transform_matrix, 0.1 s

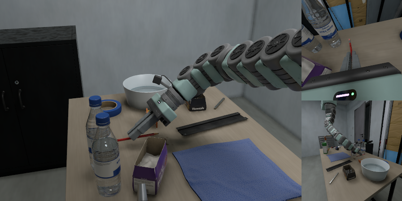R 622 214 806, -4 78 -62, 100 5 0, 6. Base. Camera -131 337 1284, 88 -21 -43, -24 -97 -1
matrix: -0.036 0.999 -0.039 0.622 0.623 0.054 0.781 0.214 0.782 0.004 -0.624 0.806; gripper: 0.006
base: 0.000 0.000 0.000

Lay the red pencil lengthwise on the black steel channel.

matrix: -0.037 0.998 -0.044 0.621 0.622 0.057 0.781 0.215 0.783 0.001 -0.623 0.812; gripper: 0.000
